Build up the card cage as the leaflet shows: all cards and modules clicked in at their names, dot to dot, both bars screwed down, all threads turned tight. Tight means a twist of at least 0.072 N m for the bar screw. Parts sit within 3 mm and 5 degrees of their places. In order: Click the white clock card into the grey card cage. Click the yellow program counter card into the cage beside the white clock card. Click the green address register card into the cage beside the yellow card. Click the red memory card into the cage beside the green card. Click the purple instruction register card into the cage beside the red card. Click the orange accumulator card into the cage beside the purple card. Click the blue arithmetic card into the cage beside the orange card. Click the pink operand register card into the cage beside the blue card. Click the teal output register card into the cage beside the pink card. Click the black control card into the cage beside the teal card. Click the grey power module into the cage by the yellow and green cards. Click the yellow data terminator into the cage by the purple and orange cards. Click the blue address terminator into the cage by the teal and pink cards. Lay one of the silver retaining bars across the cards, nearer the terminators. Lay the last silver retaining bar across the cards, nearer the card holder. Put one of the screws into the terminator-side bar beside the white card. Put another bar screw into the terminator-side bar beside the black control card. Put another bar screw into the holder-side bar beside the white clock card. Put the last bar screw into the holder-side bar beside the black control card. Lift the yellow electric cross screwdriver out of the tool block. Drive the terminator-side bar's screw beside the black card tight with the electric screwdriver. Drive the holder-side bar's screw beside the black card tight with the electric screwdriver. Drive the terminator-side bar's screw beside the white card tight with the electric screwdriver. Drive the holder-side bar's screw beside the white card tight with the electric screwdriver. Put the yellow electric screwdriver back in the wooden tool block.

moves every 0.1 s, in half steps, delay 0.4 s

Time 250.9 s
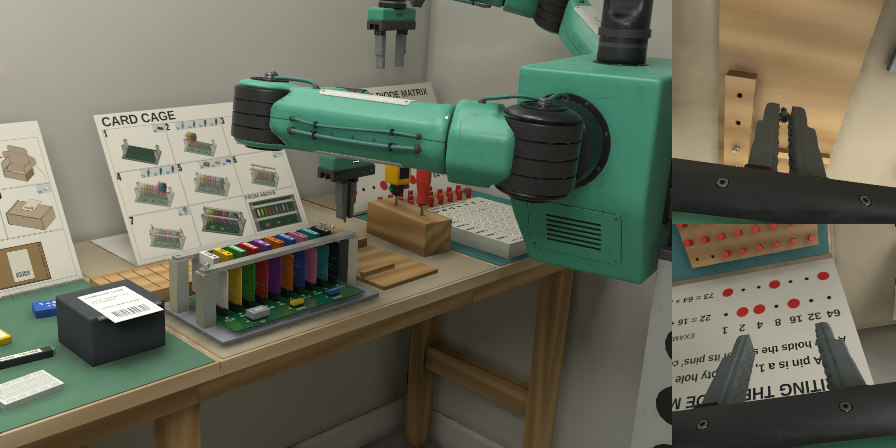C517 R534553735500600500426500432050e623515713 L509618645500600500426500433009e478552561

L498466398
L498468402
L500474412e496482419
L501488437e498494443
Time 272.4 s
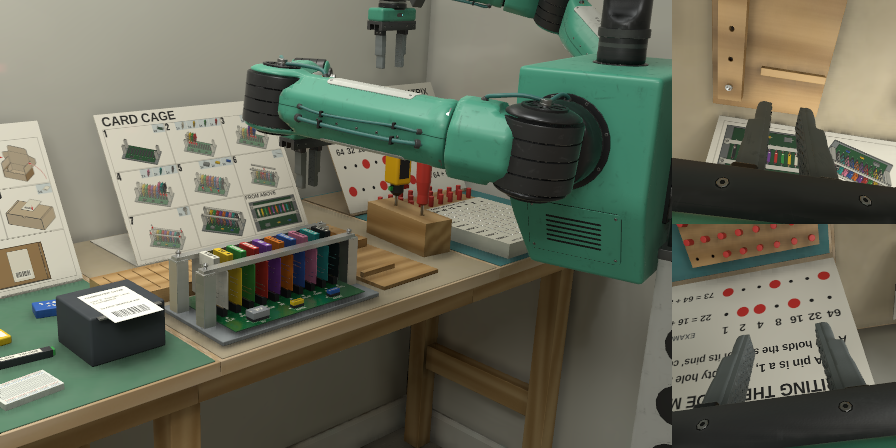C517 R534553735500600500426500432050e623515713 L491607664500600500426500433021e481547568

L503562504
L501534498
L502514496
L502502496
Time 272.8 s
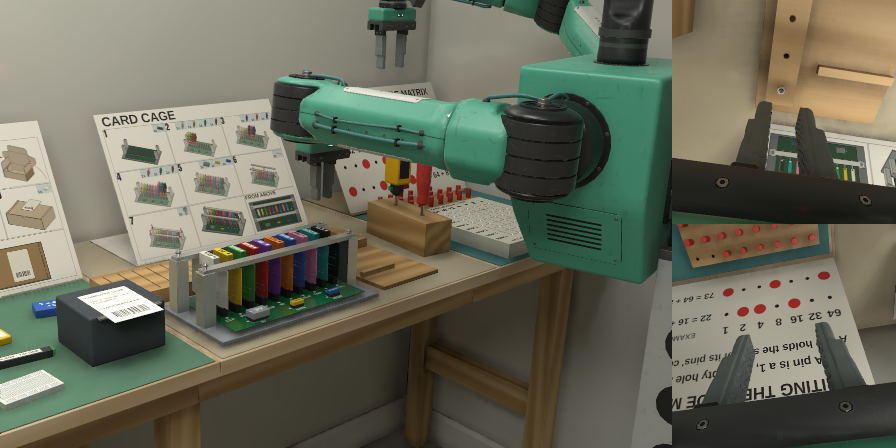C517 R534553735500600500426500432050e623515713 L498620677500600500426500433021e490554583

hold
hold
hold
hold
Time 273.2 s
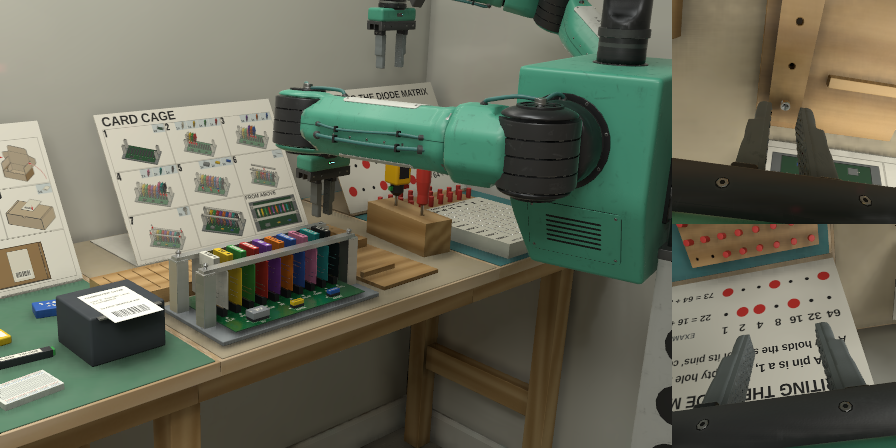C517 R534553735500600500426500432050e623515713 L498626677500600500426500433021e491559584

L498496495
L496496494
L498498495
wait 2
L503508499500498500500
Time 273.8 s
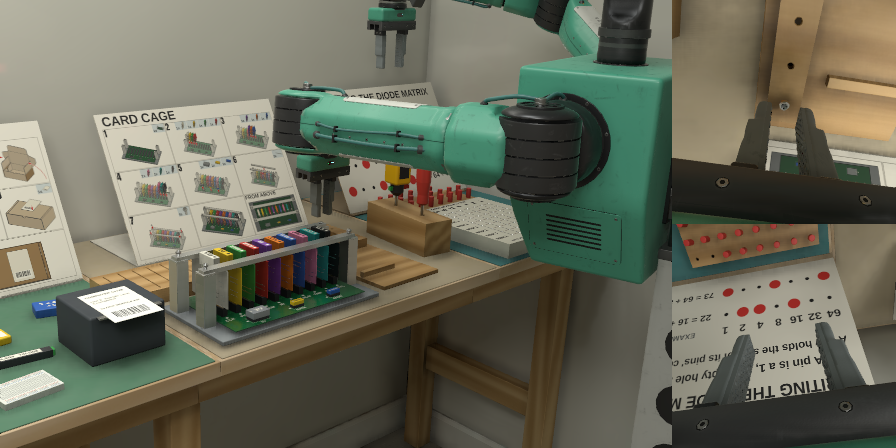C517 R534553735500600500426500432050e623515713 L498626676500600500426500433021e491558584

L503518499
L503522499
L501520498
L502512496500500500500
hold
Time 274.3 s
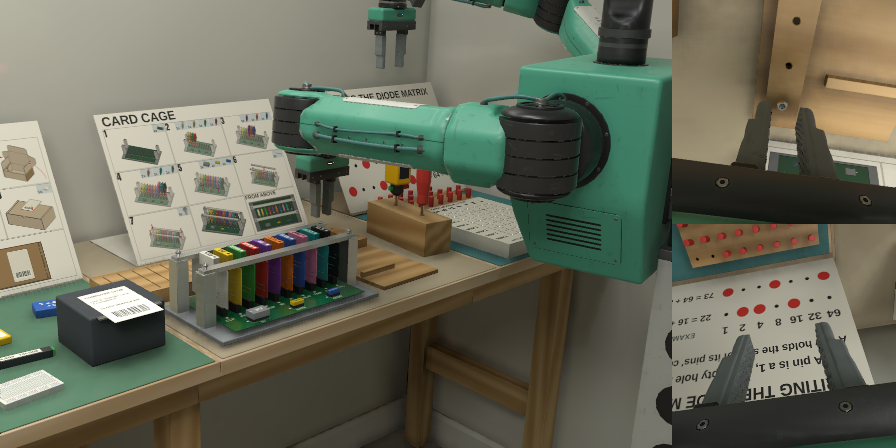C517 R534553735500600500426500432050e623515713 L498627676500600500426500433021e491559584

hold
L499498497500500500479
L499498497
hold
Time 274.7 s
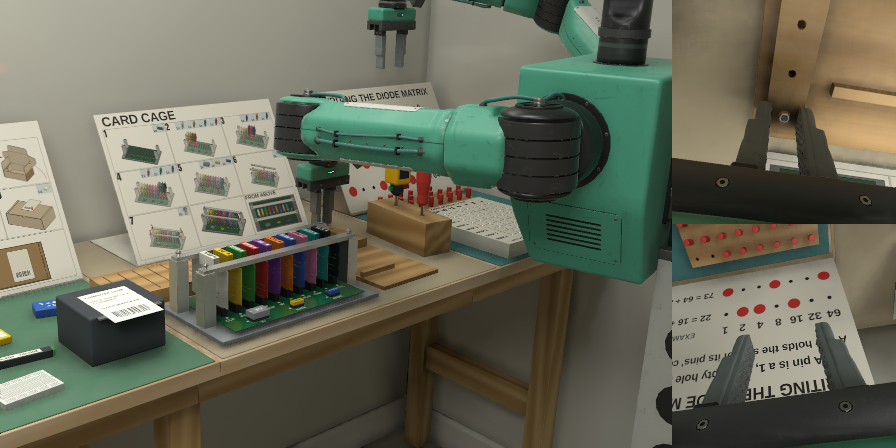C517 R534553735500600500426500432050e623515713 L498631677500600500426500433021e492561585

hold
L502486496
L501466494
L499452479
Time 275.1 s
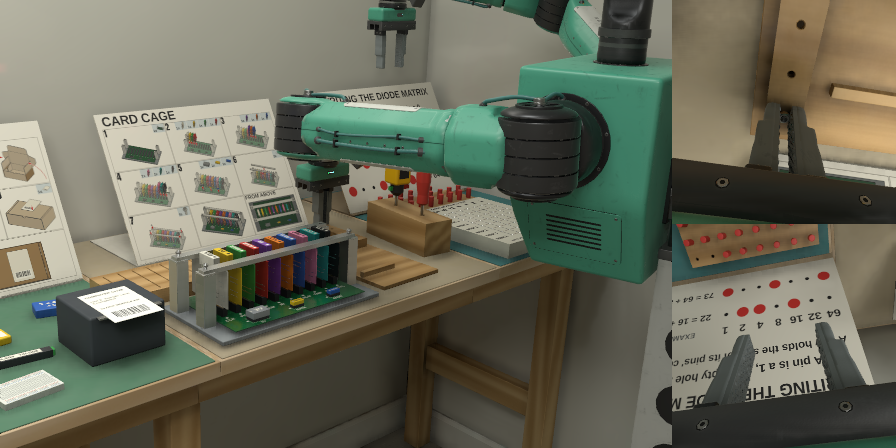C517 R534553735500600500426500432050e623515713 L498631677500600500426500433008e492561585

L499452454
L499458428
L497462409e452472428
L498464400e452474419
Re491504500 L498466398e456476415
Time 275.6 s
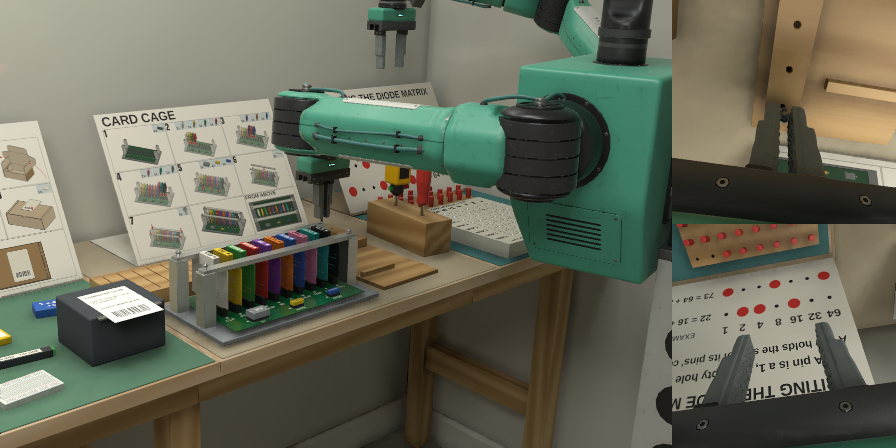C517 R534553735500600500426500432050e623515713 L498626675500600500426500433008e490558583

L498468400
L498466398
L497462397
L498466395
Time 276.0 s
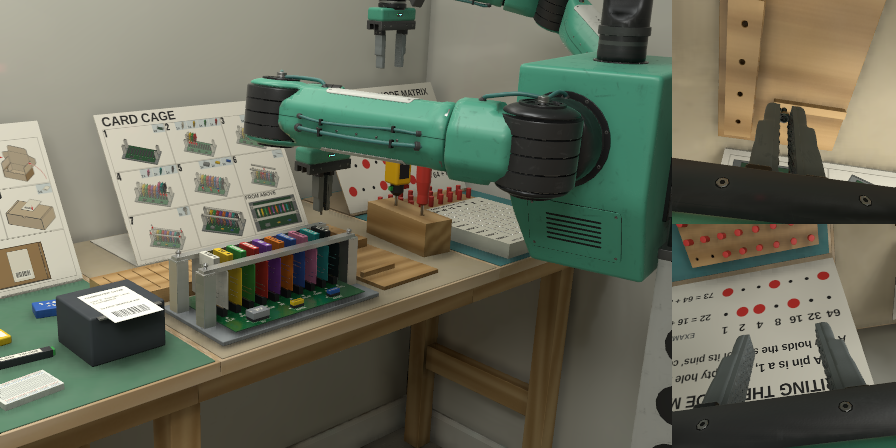C517 R534552735500600500426500432050e624514713 L498618658499600500426500433008e480552567

L498468400
L499470410
L499480428
L499496454
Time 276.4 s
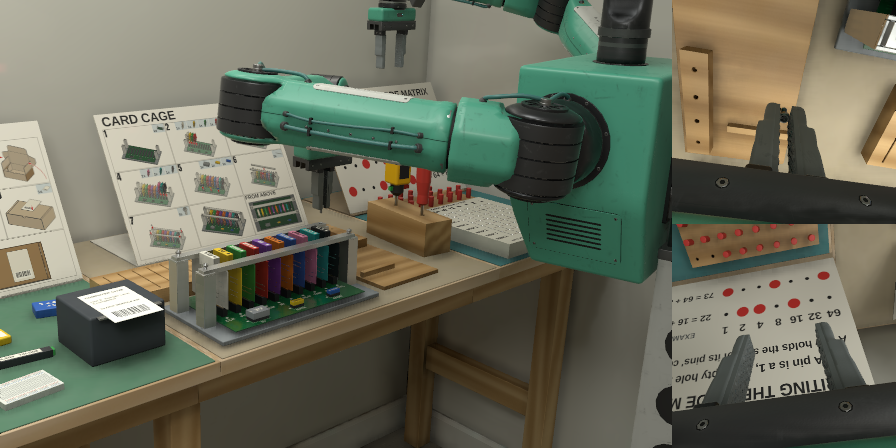C517 R534553735500600500426500432050e623515713 L498611637499600500426500433008e473547548

L500504478
L500504491
hold
hold
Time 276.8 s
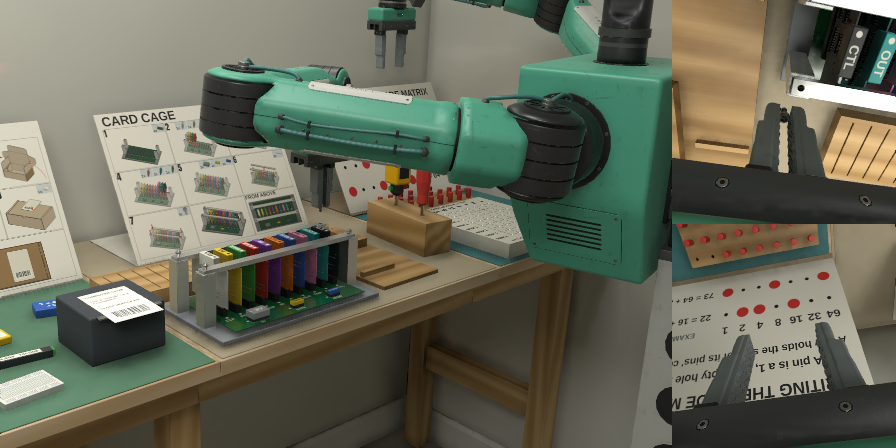C517 R534553735500600500426500432050e623515713 L497605619500600500426500433008e470545530

hold
hold
hold
L502498501
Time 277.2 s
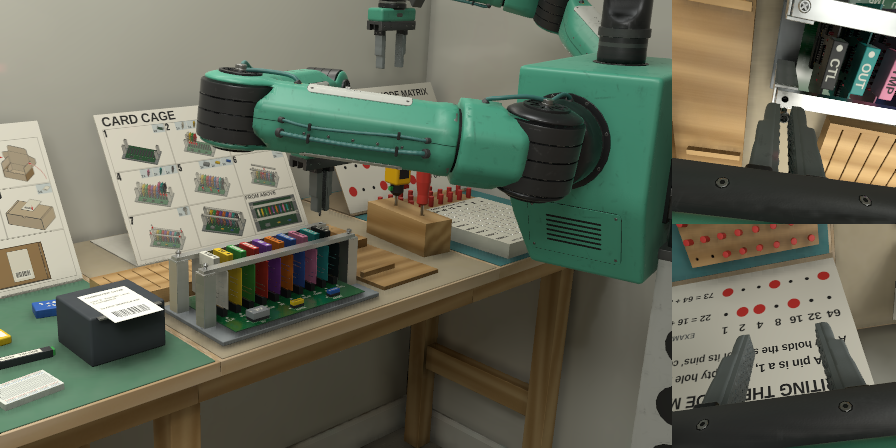C517 R534553735500600500426500432050e623515713 L497606616500600500426500433008e470545528

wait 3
L504506493
L508512488499502497500
L505514489
L500510496
L498508499e501496503
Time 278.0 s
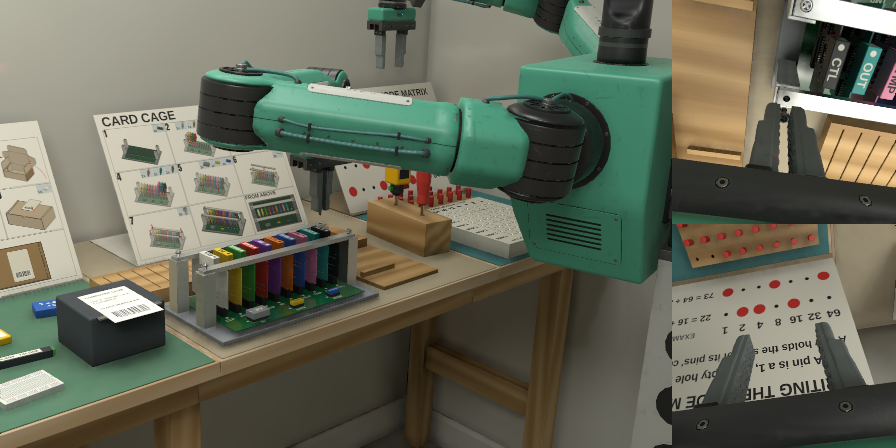C517 R534553735500600500426500432050e623515713 L497606617500600500426500433008e470545528

L500508500e500500504
L500506500
L501508498
L501508498
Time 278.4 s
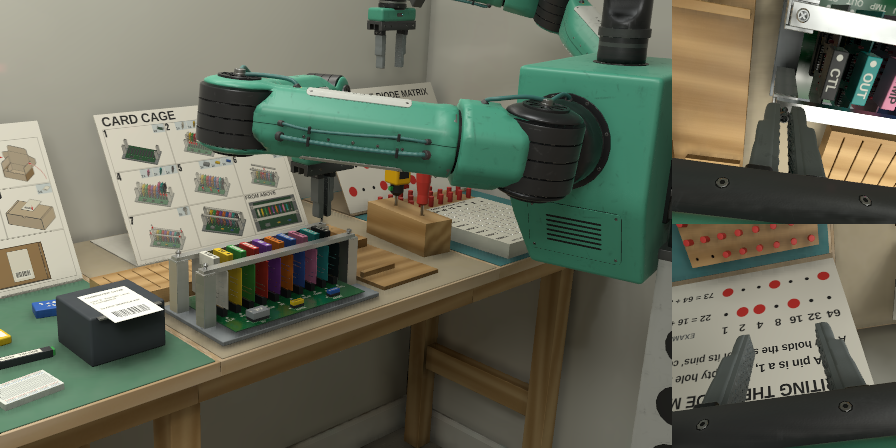C517 R534553735500600500426500432050e623515713 L498609615501600499426500433008e470547527

L501506498
hold
hold
hold
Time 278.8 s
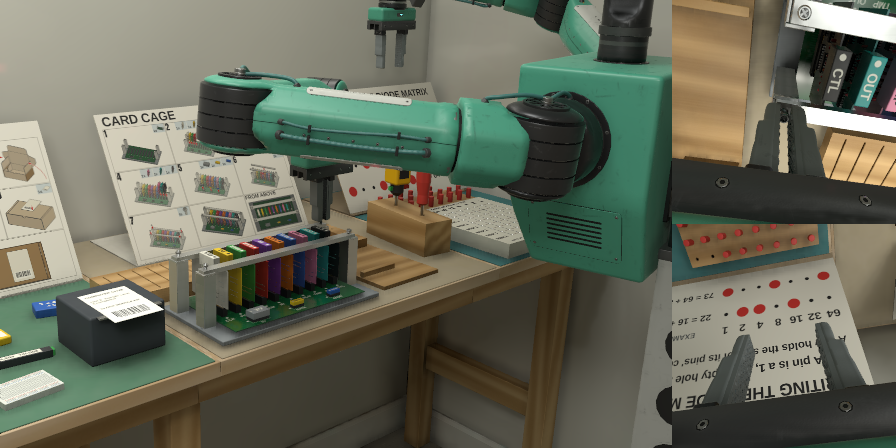C517 R534553735500600500426500432050e623514713 L498611616501600499426500433008e470547528

L501500498500500500510
hold
hold
hold
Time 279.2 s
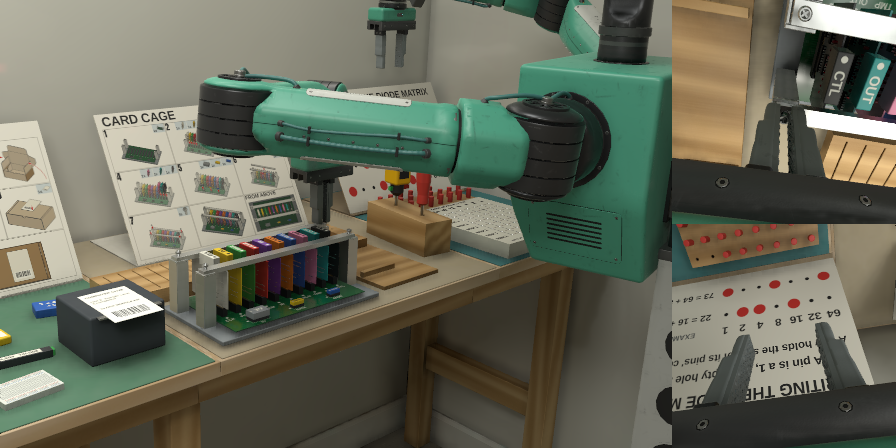C517 R534553735500600500426500432050e623514713 L498611616501600499426500433008e470548528

L502484496
L502462496
L501434498
L501412498502502501500
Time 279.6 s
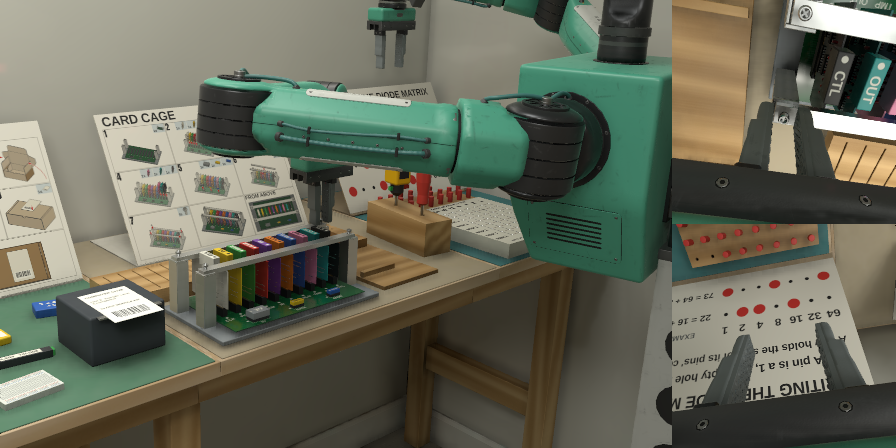C517 R534553735500600500426500432050e623514713 L498612616501600499426500433018e470548528

L503396499e508446497
L504390497500502500500
L511394510
L522406532500504500500
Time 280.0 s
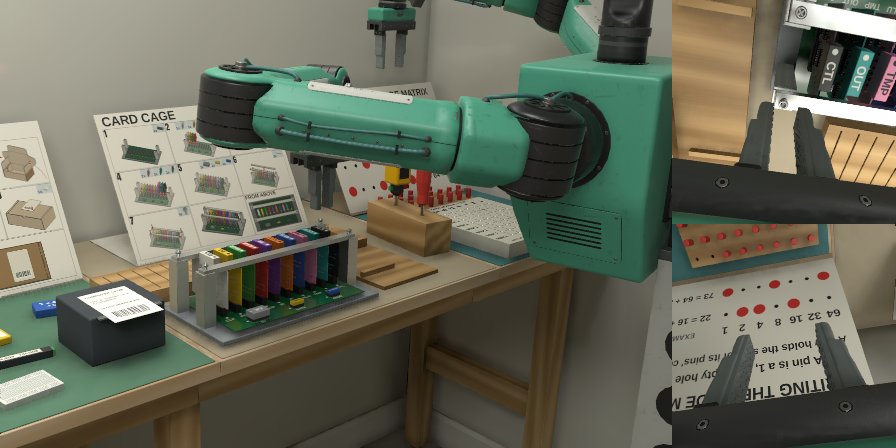C517 R534553735500600500426500432050e623514713 L498602616501600499425500433018e470544527

L537428555499504502540
L547456576499502502540
L554482586500502500540e527480600
L555494589502502501523
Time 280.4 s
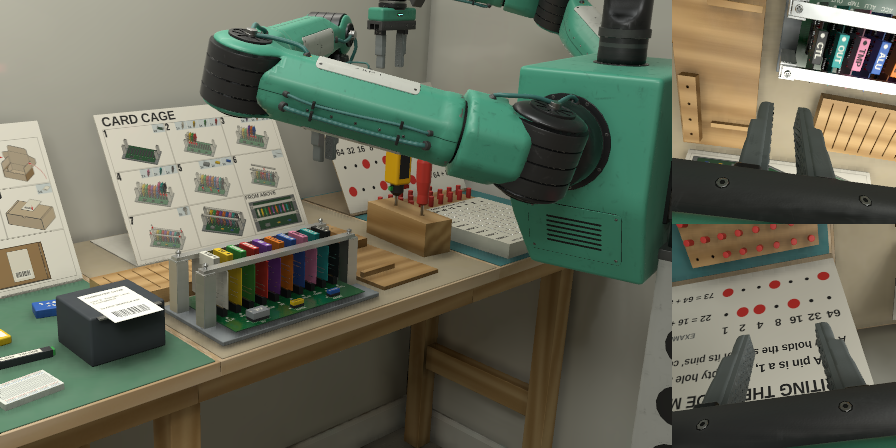C517 R534552735500600500426500432050e623515713 L499580617501600500425501434018e472533528

L555498589502502501500
L555498589
L555498589502504501500
L555498589
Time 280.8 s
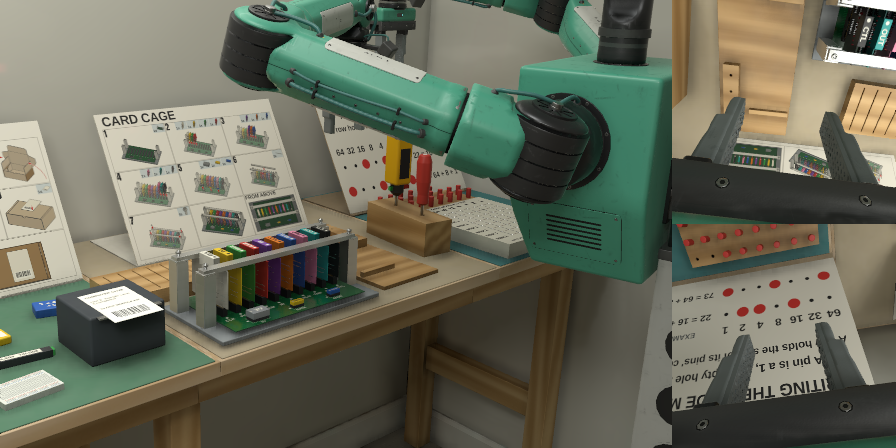C517 R534553735500600500426500432050e623515713 L509572634500600499423500436066e476527545

L555498589e558496588
L555498589503502499500
L554498586
L552500583502502501500
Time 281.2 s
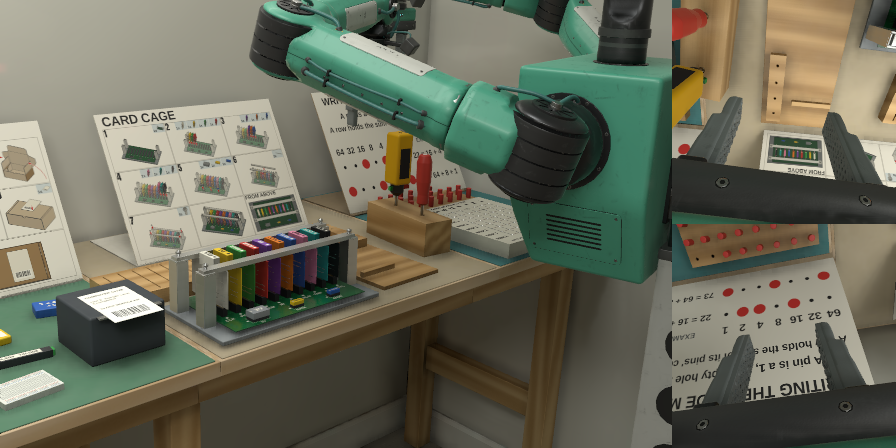C517 R534553735500600500426500432050e623515713 L520572654500600500422500438066e485525566

L540504566502502501500
L526510541
L511510517
hold
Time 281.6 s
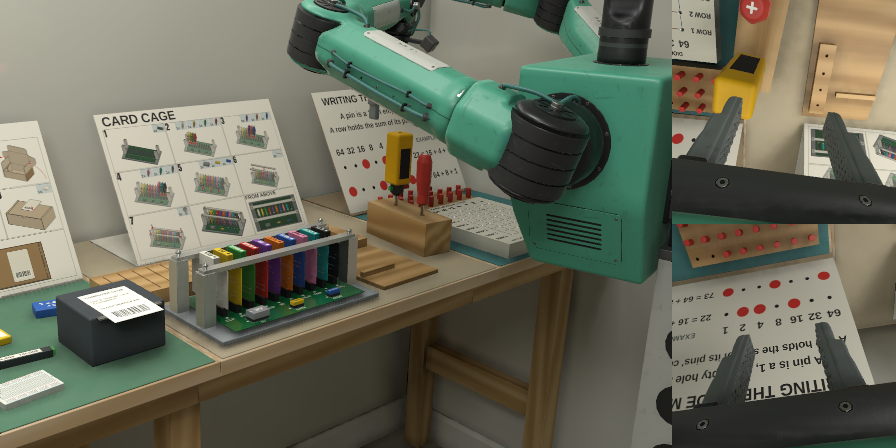C517 R534553735500600500426500432050e623515713 L531572674500600500421500438066e498525585

L499500497
L499498497500502500500
hold
hold
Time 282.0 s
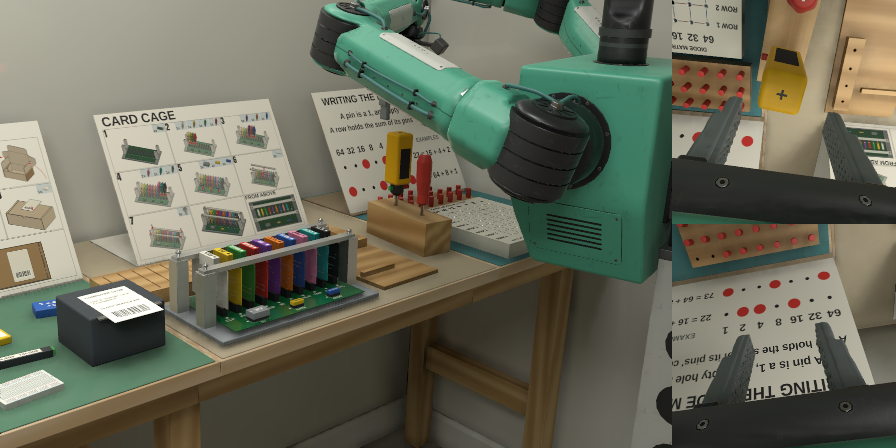C517 R534553735500600500426500432050e623515713 L536574682500600500421500439066e506527594

hold
hold
hold
L500498496
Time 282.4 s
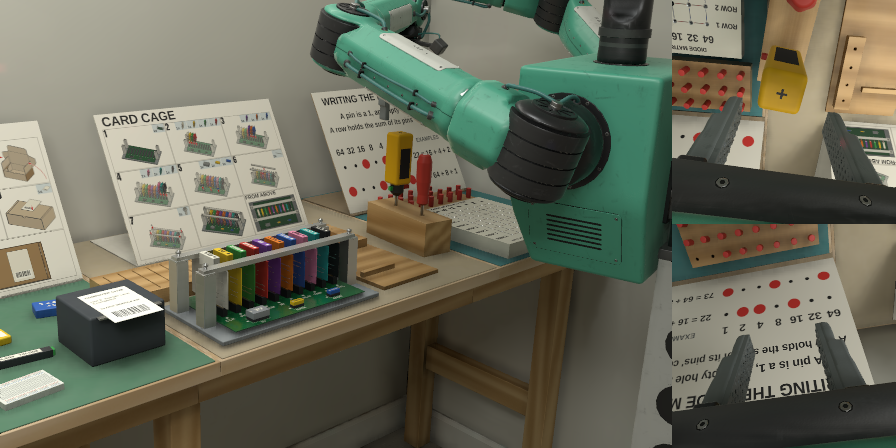C517 R534553735500600500426500432050e623515713 L536574682500600500420500440066e506527594

hold
L500498496
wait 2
L505514496500502500500
L508530493499504502500
L508546493497504501500
L507550495
L505558496
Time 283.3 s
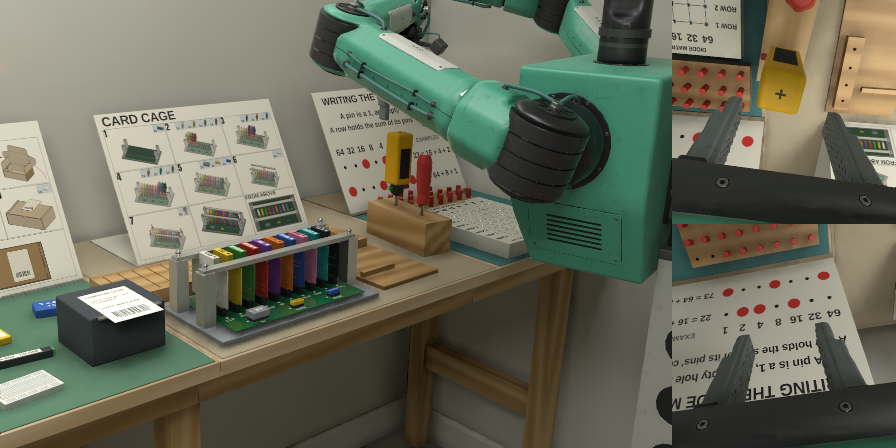C517 R534553735500600500426500432050e623515713 L536574682500600500420500440066e506527594

L500558496
L499552497
L499542497
L502528496
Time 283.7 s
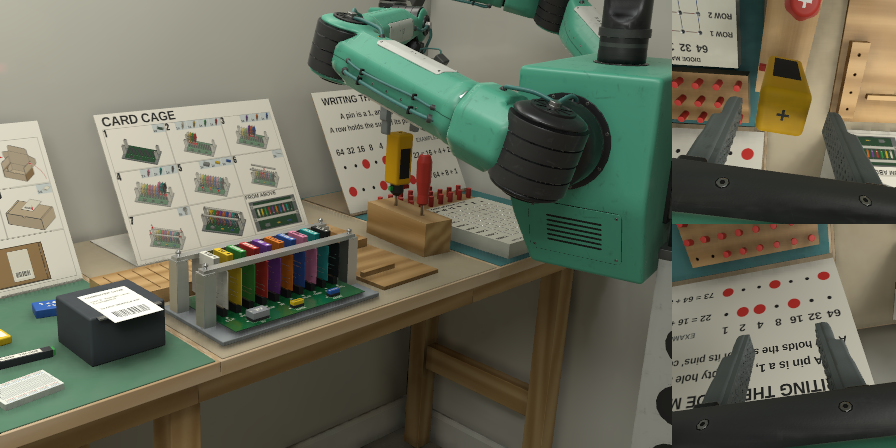C517 R534553735500600500426500432050e623515713 L537583681499600499419499442066e505531595

L500518496
L500508496
hold
hold
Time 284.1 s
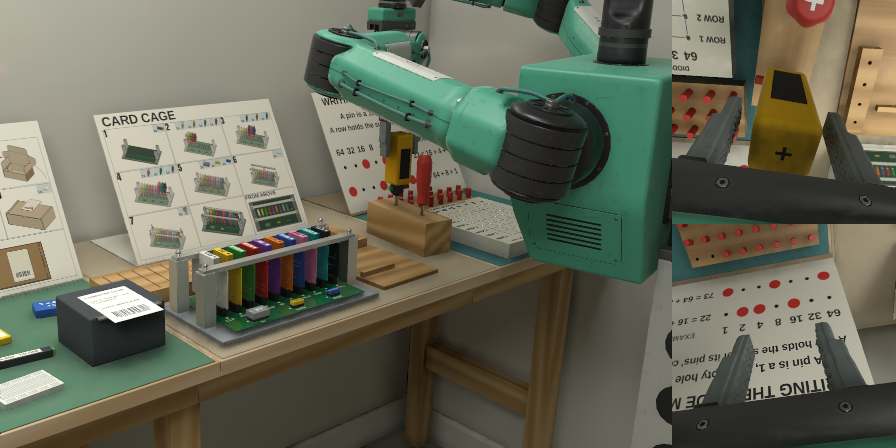C517 R534553735500600500426500432050e623515713 L537595681499600499419499442066e504538595

L501498498500500500460
L501498498500500500460
L501498498500500500460
L500498496500500500460
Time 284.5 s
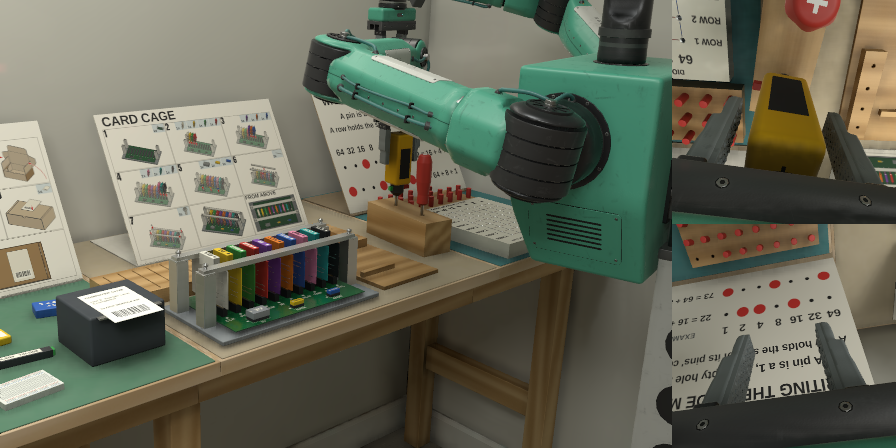C517 R534553735500600500426500432050e623515713 L537597681499600499419499442066e503539595

L500494496500500500490
L500472496500500500490
L502444496500500500490
L502414496
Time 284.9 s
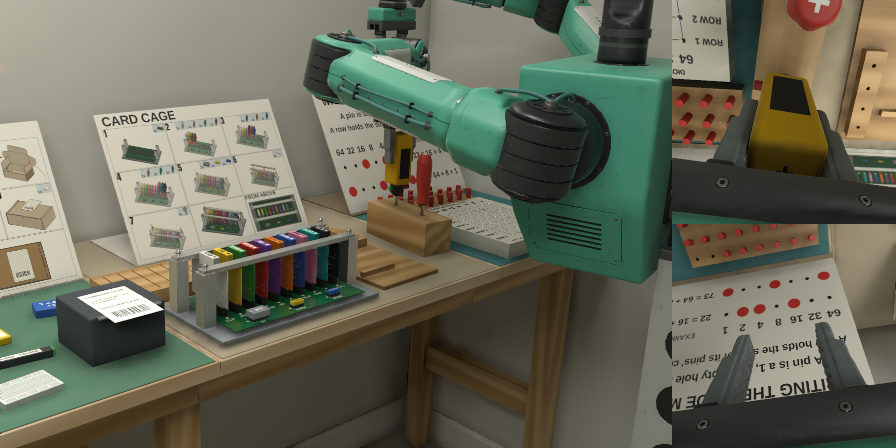C517 R534553735500600500426500432050e623515713 L537597681500600499419499442042e504539595

L503394495
L499386488502498501500e514442491
L495390479502496501500e508442484
L484410453500494500500e484454465
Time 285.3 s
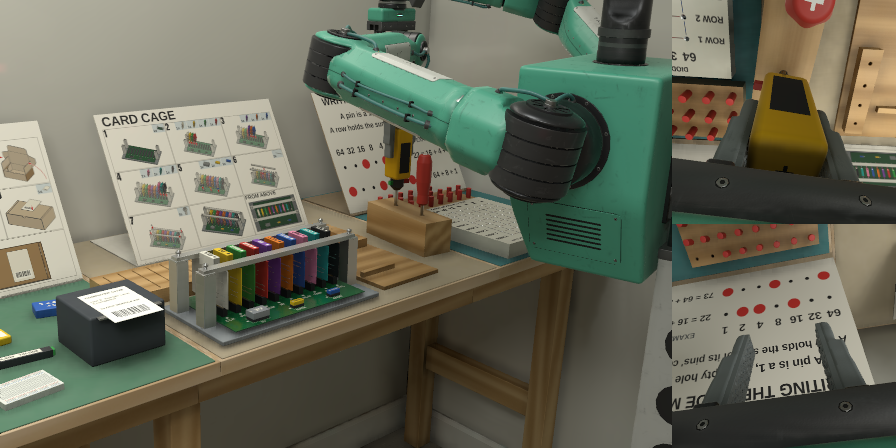C517 R534553735500600500426500432050e623515713 L537592681500600498419499442042e504536595

L474436424e458466442
L464466403501496498500
L462488395501496498500
L461502392500496500500
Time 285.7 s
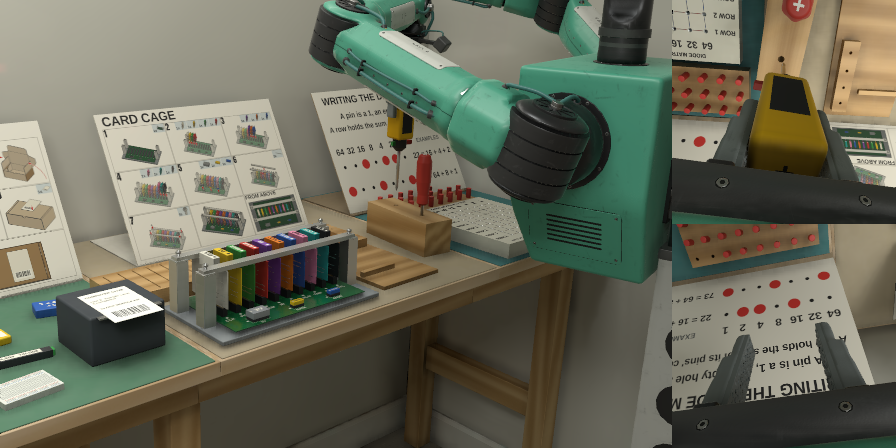C517 R534553735500600500426500432050e623515713 L537570680499600499420499440042e506524593

L464506391
L464506391498496499500
L462504390e450508405
L461504392500496500500e456508401
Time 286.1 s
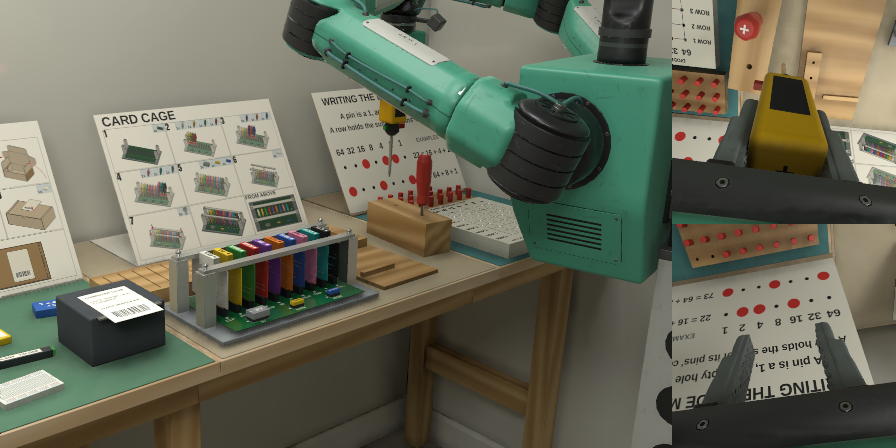C517 R534553735500600500426500432050e623515713 L530562662500600500422500438042e494519577

L462506390500496500500e460514398
L464506391e465518397
L462506390498496499500e472518393
L464504396e477520396
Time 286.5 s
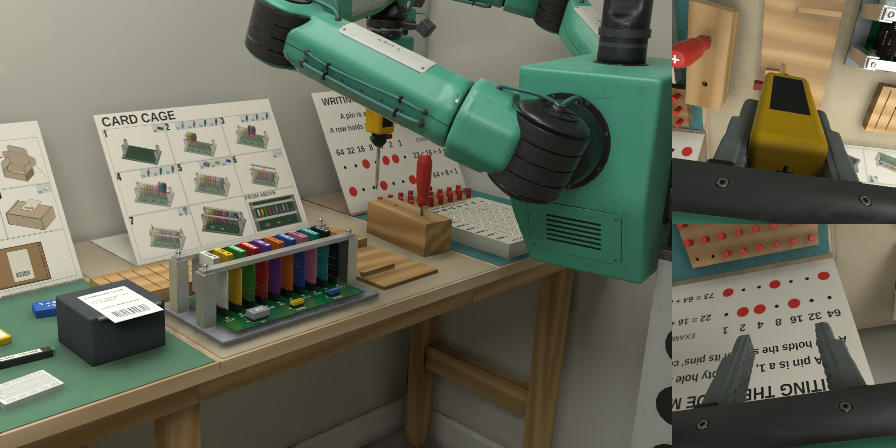C517 R534553735500600500426500432050e623515713 L522563637500600500423500436042e480521551

L466504404500496500500e483522401
L476510429e490520427
L486516457e495516457
L496510482
